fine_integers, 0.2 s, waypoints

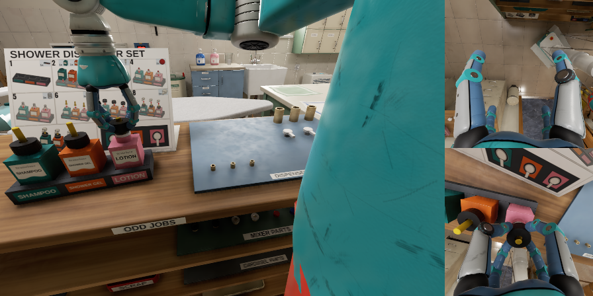R 492 -256 135, 0 0 -100, -96 -29 0, 34, tips 0 -23 123, 23 0 123, 0 24 123, -25 0 123. L 436 285 323, 0 0 -100, 0 -100 0, 126, tips 0 73 123, 73 0 123, 0 -73 123, -73 0 123. Base. Head -58 31. Camera 124 -76 280, 45 -73 -52, -85 -53 0
49190,-25599,13518,-25172,18769,-73,3374,0,-2290,12307,2305,0,12281,0,2424,12288,-2457,0,12279,43600,28515,32283,-31416,-8,32,12610,0,7272,12312,7279,0,12308,0,-7277,12309,-7279,0,12308,0,0,0,-10128,5415

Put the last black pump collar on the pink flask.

49252,-25515,12963,-25163,18768,-76,1870,0,-1471,11993,1279,100,11876,-200,1207,11791,-1634,100,11972,43593,28514,32286,-31416,-6,17,12610,0,7273,12311,7280,0,12308,0,-7277,12309,-7280,0,12308,2,-6,-1,-10125,5415
